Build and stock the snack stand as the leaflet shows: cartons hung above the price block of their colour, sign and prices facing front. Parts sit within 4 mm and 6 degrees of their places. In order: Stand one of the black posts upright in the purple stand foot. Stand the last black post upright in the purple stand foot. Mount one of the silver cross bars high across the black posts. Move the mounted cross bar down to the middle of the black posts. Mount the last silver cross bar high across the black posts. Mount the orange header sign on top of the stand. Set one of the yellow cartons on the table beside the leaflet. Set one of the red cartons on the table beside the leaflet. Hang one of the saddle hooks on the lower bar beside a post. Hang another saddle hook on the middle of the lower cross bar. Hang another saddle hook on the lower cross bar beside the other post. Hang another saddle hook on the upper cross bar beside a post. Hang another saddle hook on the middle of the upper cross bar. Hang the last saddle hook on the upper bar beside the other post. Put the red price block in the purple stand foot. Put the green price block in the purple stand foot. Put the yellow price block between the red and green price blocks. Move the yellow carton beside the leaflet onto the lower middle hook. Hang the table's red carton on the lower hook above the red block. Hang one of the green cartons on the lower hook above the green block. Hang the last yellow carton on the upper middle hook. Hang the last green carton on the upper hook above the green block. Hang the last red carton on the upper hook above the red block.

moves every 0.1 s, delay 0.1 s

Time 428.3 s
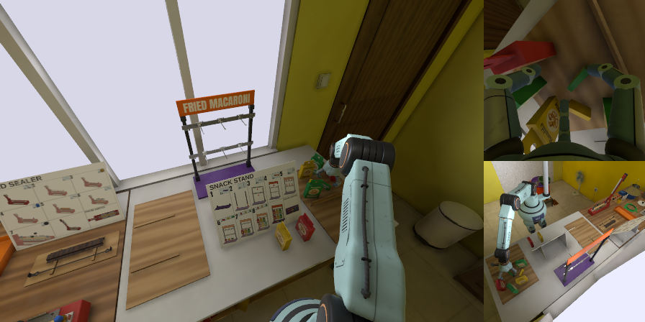C541 R622681420522594526435534432081t500451647i542524646m458524646e579575337

R500510500500502500500
R501514500500502500500
R501517500500502500500
R501517500499502500500
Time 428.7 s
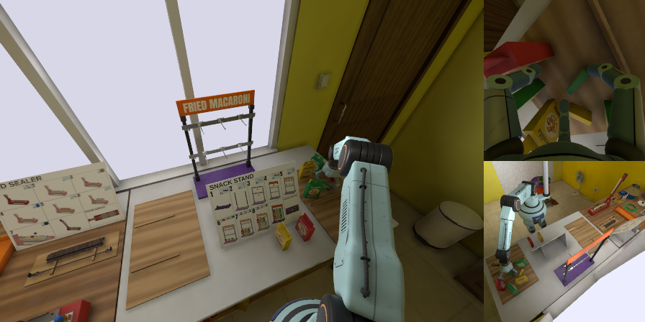C541 R622685420522594525433534434081t500451647i542524646m458524646e579578338

R500513500500502500500
R500507500
R500503500500501499500
hold
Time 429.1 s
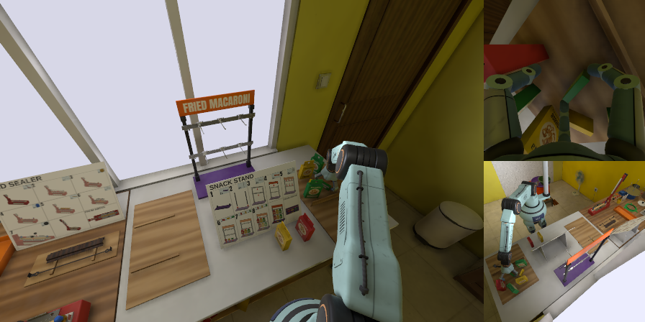C541 R623690420523594524432534435081t500451647i542524646m458524646e579582339

hold
hold
Ri493497500m506496500
hold
Ri494496500m506497500
